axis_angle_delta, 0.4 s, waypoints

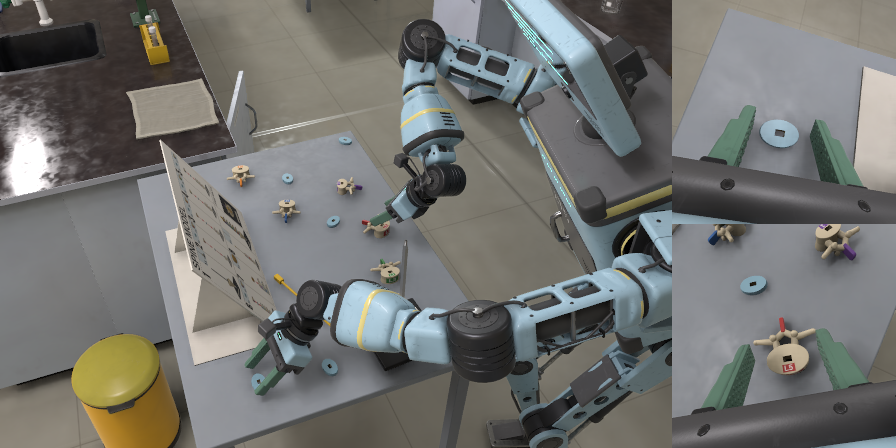R 452 -216 63, 54 -41 -74, -60 -80 1, 61. L 749 187 28, 64 20 -74, 31 -95 1, 54. Base. Camera 633 898 1057, -5 -74 -67, -100 8 -2

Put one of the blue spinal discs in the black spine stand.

right position: 0.0 0.0 0.0
left position: -0.1 0.1 -1.8
